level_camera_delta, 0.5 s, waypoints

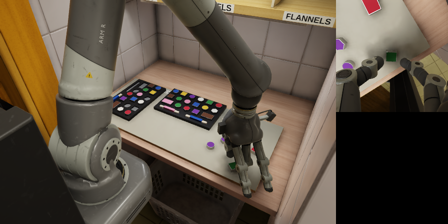R 176 588 500, 0 100 -2, 26 -2 -96, 31, tips 0 -28 176, 30 124 157, 0 26 179, -30 124 157. Camera 647, -3 63 78, 100 4 0

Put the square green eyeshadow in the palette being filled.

R500522501500500500490t500505500i500500501m500494500r500500501
